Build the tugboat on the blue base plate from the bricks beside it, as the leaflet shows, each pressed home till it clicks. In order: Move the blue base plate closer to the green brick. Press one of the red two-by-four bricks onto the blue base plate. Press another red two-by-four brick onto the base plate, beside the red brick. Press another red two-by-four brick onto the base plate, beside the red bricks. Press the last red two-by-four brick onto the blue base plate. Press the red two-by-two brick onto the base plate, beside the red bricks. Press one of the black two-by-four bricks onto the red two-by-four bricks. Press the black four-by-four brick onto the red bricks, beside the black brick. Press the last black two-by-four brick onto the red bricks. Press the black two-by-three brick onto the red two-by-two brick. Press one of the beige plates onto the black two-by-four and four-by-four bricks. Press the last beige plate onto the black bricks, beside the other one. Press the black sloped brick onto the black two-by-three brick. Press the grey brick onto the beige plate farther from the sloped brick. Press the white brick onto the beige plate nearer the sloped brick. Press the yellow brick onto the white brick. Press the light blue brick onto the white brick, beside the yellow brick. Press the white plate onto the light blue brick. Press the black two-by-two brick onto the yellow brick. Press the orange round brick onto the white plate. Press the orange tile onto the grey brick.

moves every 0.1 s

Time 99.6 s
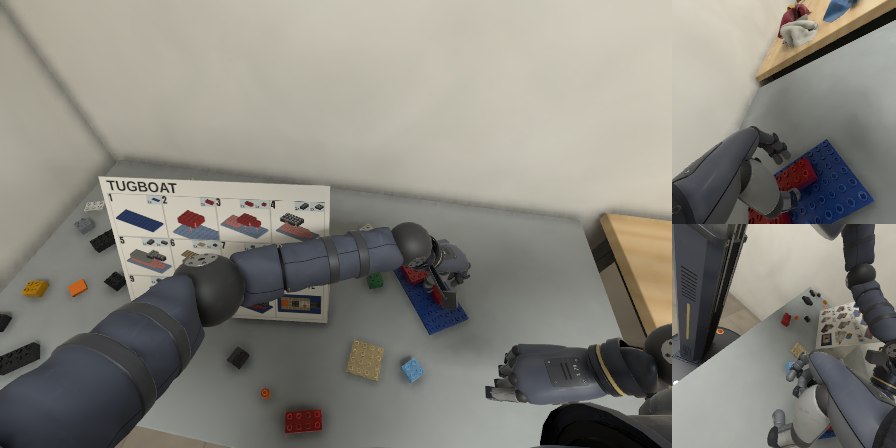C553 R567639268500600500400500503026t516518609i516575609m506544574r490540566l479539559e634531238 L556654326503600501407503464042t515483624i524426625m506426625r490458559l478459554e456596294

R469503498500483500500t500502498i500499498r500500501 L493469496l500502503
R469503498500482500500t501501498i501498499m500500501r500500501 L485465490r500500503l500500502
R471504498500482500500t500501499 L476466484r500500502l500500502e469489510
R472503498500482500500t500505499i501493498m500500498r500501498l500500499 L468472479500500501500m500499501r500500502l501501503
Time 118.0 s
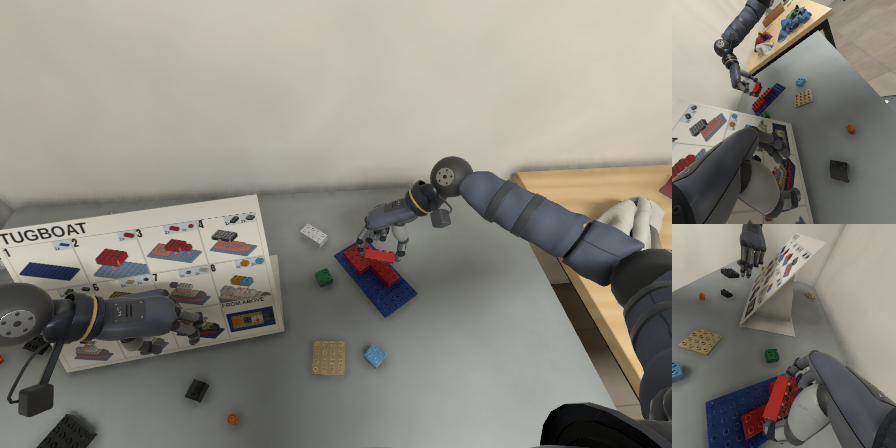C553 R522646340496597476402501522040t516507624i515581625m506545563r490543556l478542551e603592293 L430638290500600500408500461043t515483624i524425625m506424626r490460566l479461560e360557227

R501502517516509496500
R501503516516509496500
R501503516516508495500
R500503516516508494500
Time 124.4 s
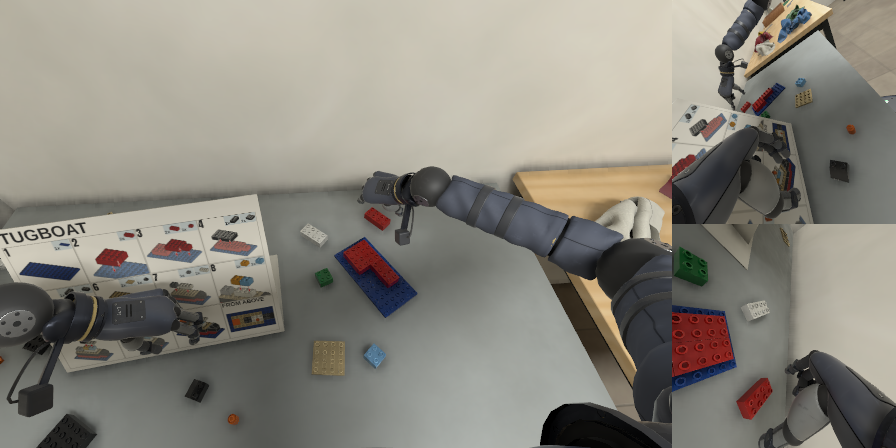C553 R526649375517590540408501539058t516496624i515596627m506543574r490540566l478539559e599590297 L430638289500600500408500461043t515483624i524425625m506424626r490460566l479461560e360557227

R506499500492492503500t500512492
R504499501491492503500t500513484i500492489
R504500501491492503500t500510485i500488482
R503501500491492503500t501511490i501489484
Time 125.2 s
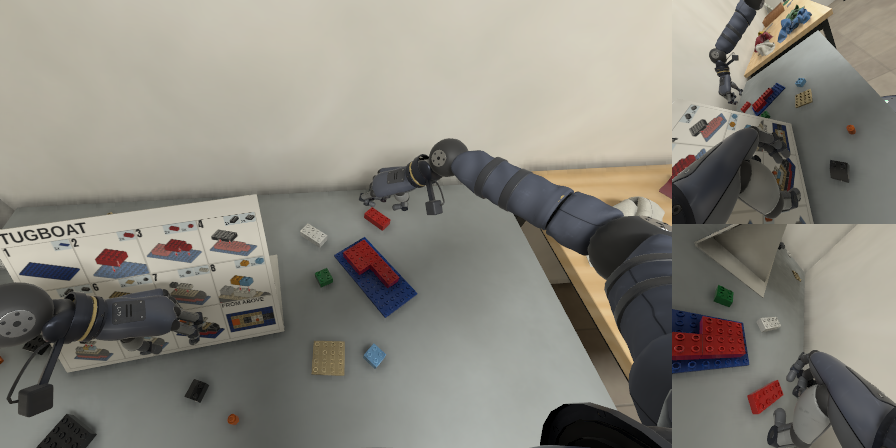C553 R529650375503599516401500515024t516519607i516575608m506543574r490540566l478539559e595587303 L430637289500600500408500461043t515483624i524425625m506424626r490460566l479461560e360557227

R501503501491492501500t500501500i500498500m499500500r500501500
R500504501491492501500i500497500m500500499
R500505501492492500500i500500501m500500501
R500506501494494500500t500501500i500498500m500500499
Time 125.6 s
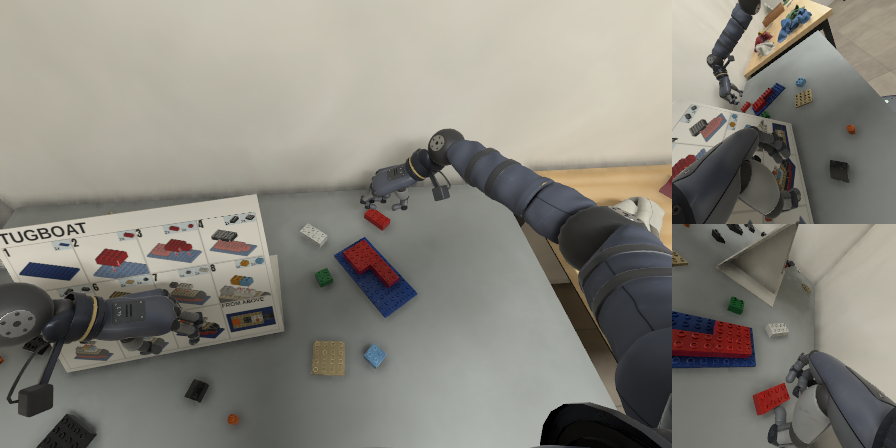C553 R529652375500600503400500502022t516521607i517572608m506543574r490541566l478539559e587587308 L430638289500600500408500461043t515483624i524425625m506424626r490460566l479461560e360557227

R500508501496497500500t501500500i500501500m500500501r500499500
R500508500
R501506500i500501500
hold
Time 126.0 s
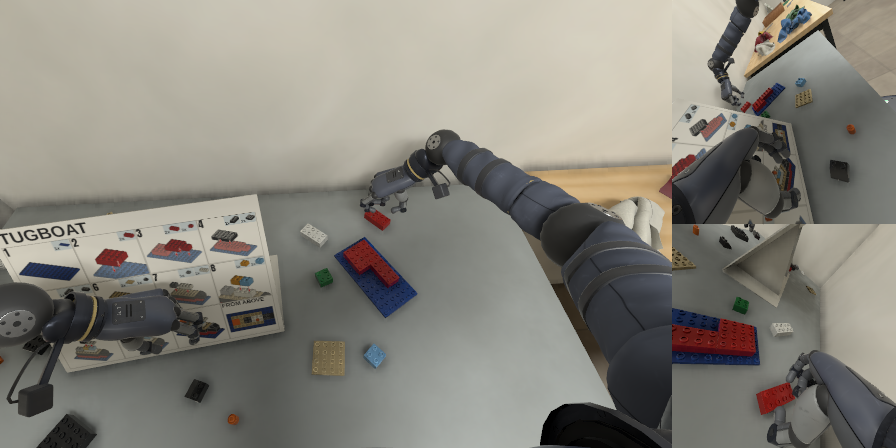C553 R529655375500600500400500499022t517521606i517573608m506543575r490540566l478539559e583588309 L430638289500600500408500461043t515483624i524425625m506424626r490460566l479461560e360557227

Rt499500500
hold
Rm500500499
R500501499
R500505499500499500500
R501510498
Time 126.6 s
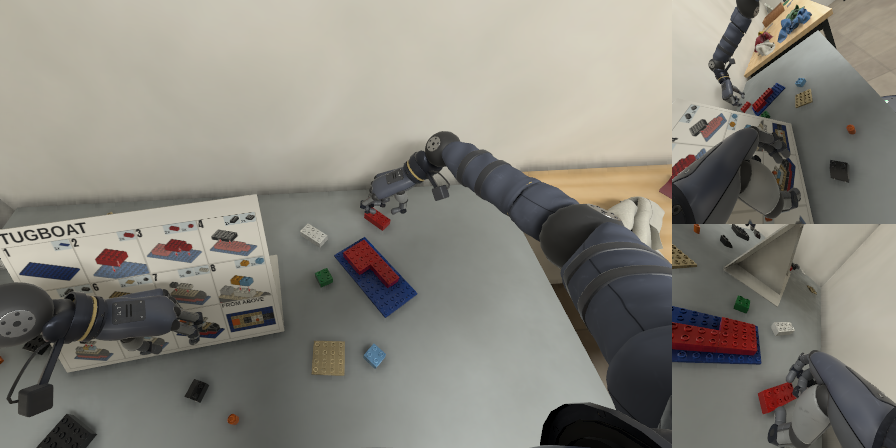C553 R529656375500600500400500499022t516521606i517573608m506543574r490540566l478539559e582588309 L430638290500600500408500461043t515483624i524425625m506424626r490460566l479461560e360557227

R500512498500499500500
R500511499
R500509500
R500507500
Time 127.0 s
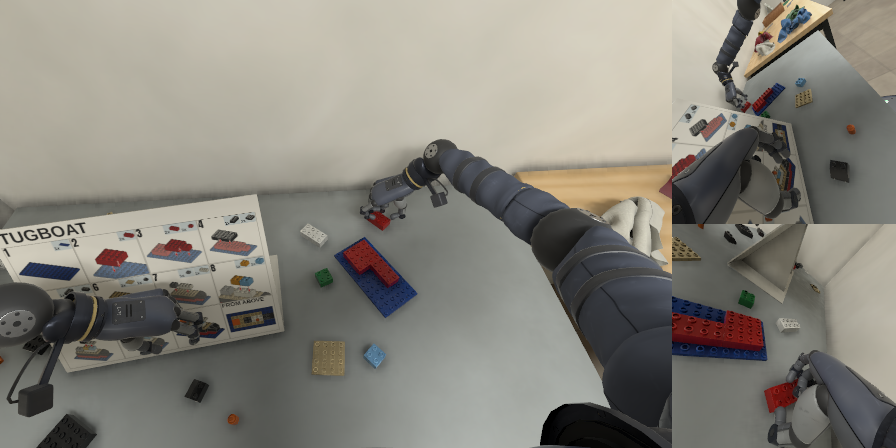C553 R529661374500600500400500498022t516521606i517573608m506543574r490540566l478539559e580590309 L430638289500600500408500461043t515483624i524425625m506424626r490460566l479461560e360557227

hold
hold
hold
R501501501t501505500i501495500
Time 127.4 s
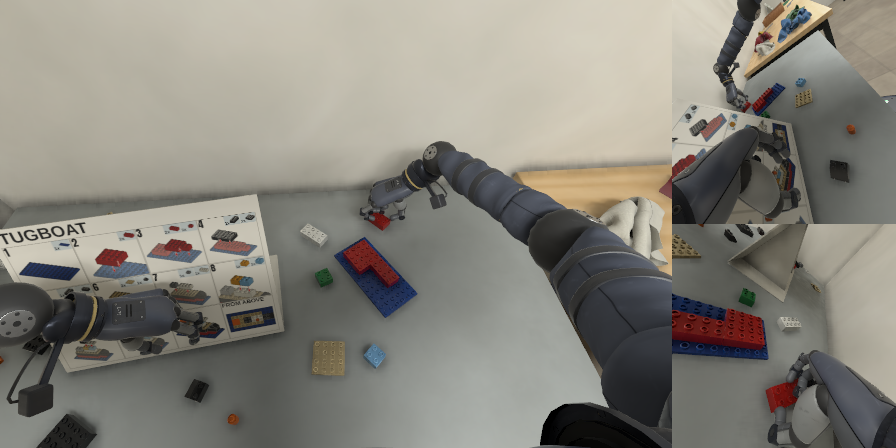C553 R529662375500600500400500498022t516521606i517573608m506543574r490540566l478539559e579590309 L430638289500600500408500461043t515483624i524425625m506424626r490460566l479461560e360557227

R501501501501500500500
R500501500
Rt500498500i500495500
hold
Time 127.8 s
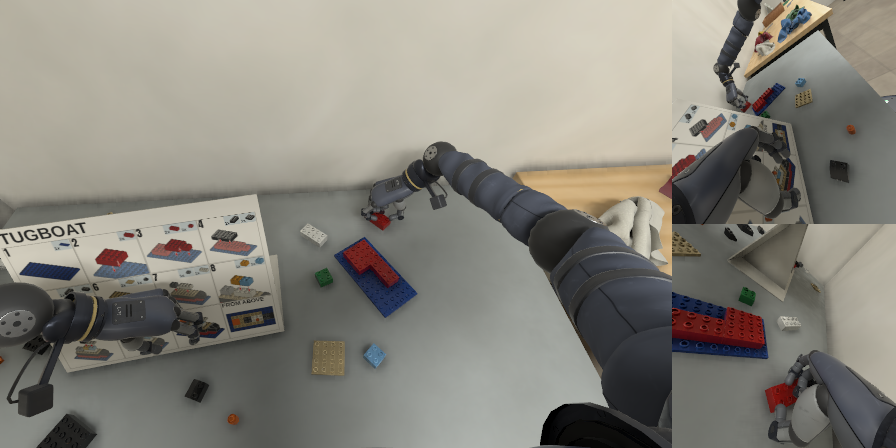C553 R529662375500600501400500498017t517523607i517567607m506543574r490540566l478539559e579591309 L430638290500600500408500461043t515483624i524425625m506424626r490460566l479461560e360557227

Ri500495501
Rt500504499i500498499r500500499
Rm500500498r500501498l501501498
Rt500507499i500498499m500500497r500500497
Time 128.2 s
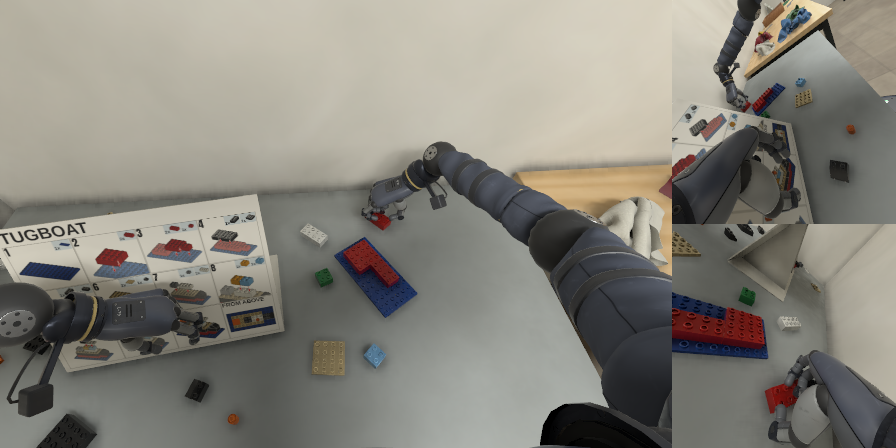C553 R529662375500600501400500498016t517524606i517567607m506543573r490540565l479539558e579591309 L430638290500600500408500461043t515483624i524425625m506424626r490460566l479461560e360557227

Ri501496499r500500497
Rt501504499m500500498r500501498l500500499
Rl500500499
hold
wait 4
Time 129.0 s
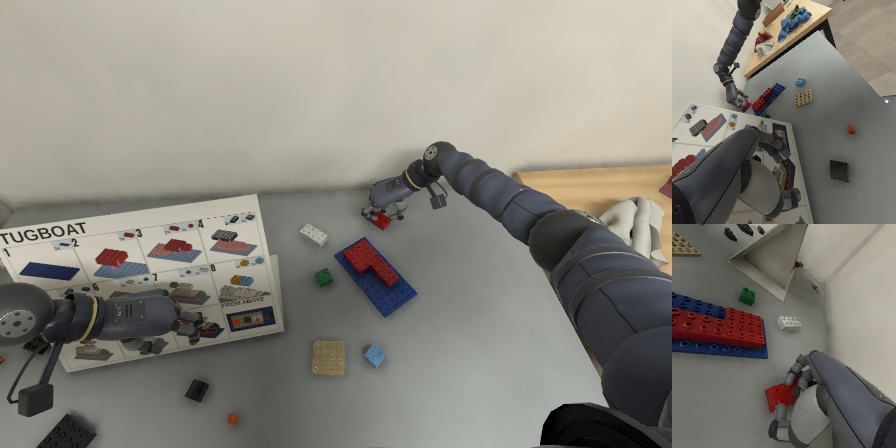C553 R529662375500600501400500498015t517525607i518567608m506543570r490541562l479540556e580591309 L430638290500600500408500461043t515483624i524425625m506424626r490460566l479461560e360557227

R500494500e505494501
R500485498
R499477491500502500500
R497474480500503500500t500504498i501494497m500500498r500500499l500500499
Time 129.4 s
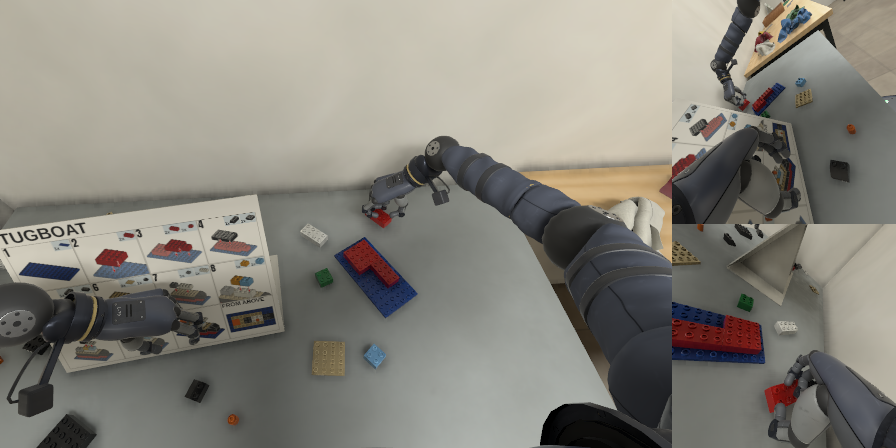C553 R529656373500600501400500499015t518525607i518567608m506543570r490541562l479540556e585588308 L430638289500600500408500461043t515483624i524425625m506424626r490460566l479461560e360557227

R495478466500504500500t500506498i501492497r500500498
R494485454499505500500
R493491448499505501500t500507497m500501498l500501498
R492494447499505501500t500508497i502491496r499501498e532493478
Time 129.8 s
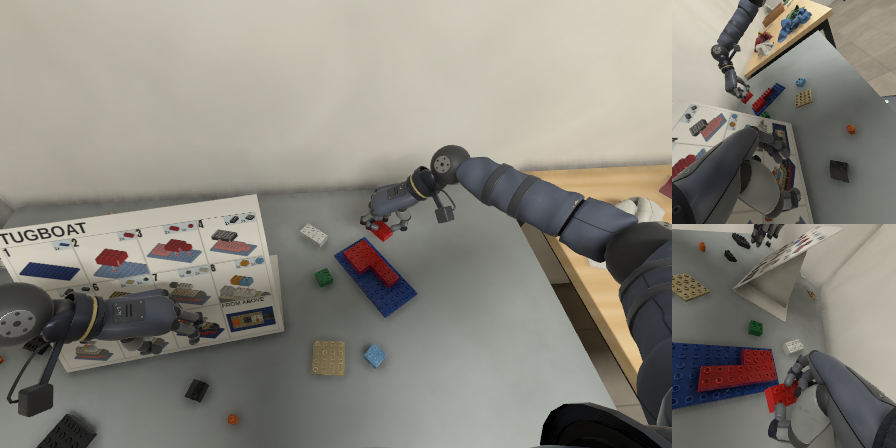C553 R526649355501600501400500506015t518525607i517567608m506544568r490541561l478540555e602586298 L430638289500600500408500461043t515483624i524425625m506424626r490460566l479461560e360557227

R492497449499505500500
R492499452499505500500t500509496i502489495m500500498l500500499
R493504458499504501500
R495509466499503501500t500511496i501488495m500500498r500500498l501500499
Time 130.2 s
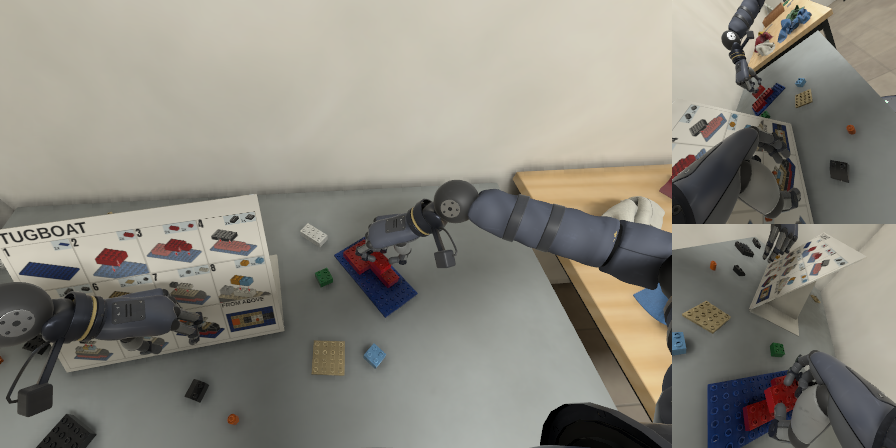C553 R523649334500600500401500514015t517525607i518567608m506544566r490542559l478541553e612584290 L430637290500600500408500461043t515483624i524425625m506424626r490460566l479461560e360557227

R497516478499502500500
R499520489499502500500t500512495i502487494m500500499r500501498l500501498
R500518496
R500513500m500501498
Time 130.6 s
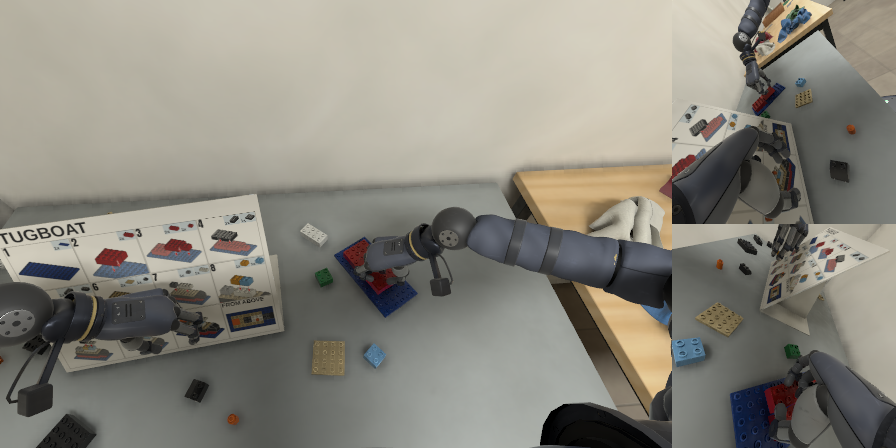C553 R522656327500600499401500517015t517525607i518567608m506544564r490543557l478541552e612587287 L430637289500600500408500461043t515483624i524425625m506424626r490460566l479461560e360557227

R500507500
hold
hold
R500501502501500501500
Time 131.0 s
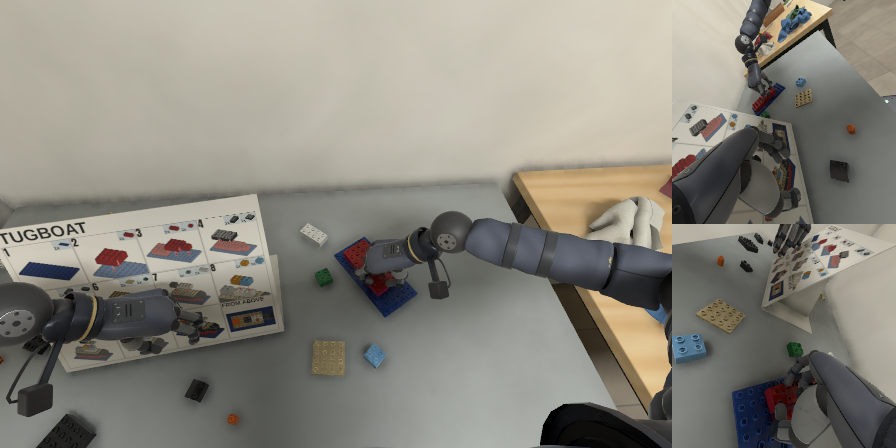C553 R522658327500600499401500517016t517525607i518567608m506545563r490543557l478542551e612587287 L430637289500600500408500461043t515483624i524425625m506424626r490460566l479461560e360557227

R500502503
R500502502
R500503501
R500502501
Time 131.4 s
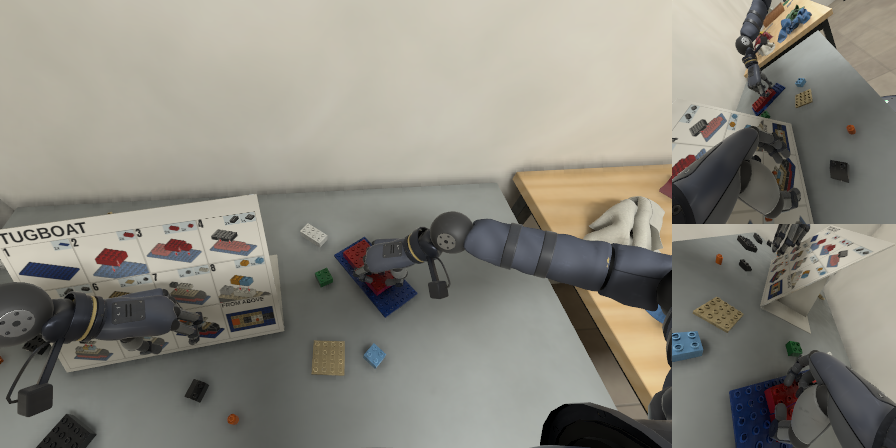C553 R522659328499600500401499517016t517525607i518567608m506545563r490543557l478542551e611588287 L430637290500600500408500461043t515483624i524425625m506424626r490460566l479461560e360557227

R501502501
R501502502
R501502503
hold
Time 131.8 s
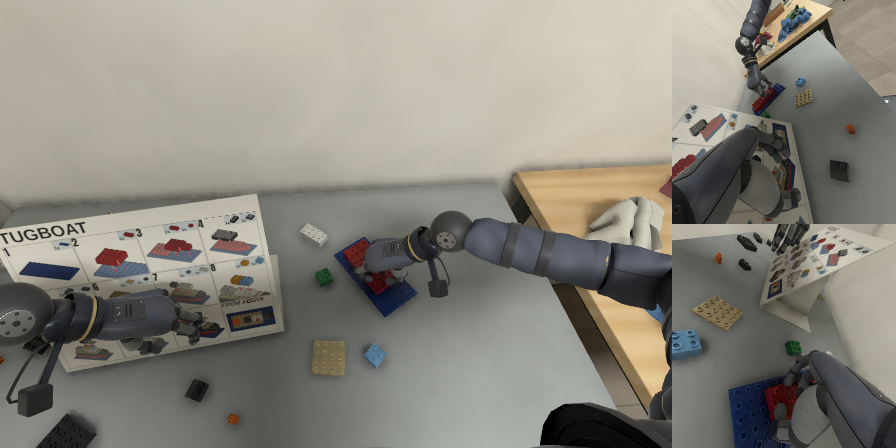C553 R522659329499600500401499517016t517525607i518567608m506545563r490543557l478542551e611588287 L430637290500600500408500461043t515483624i524425625m506424626r490460566l479461560e360557227

R501502502
hold
R501503501
R500507501500500499500
R500511501500500498500
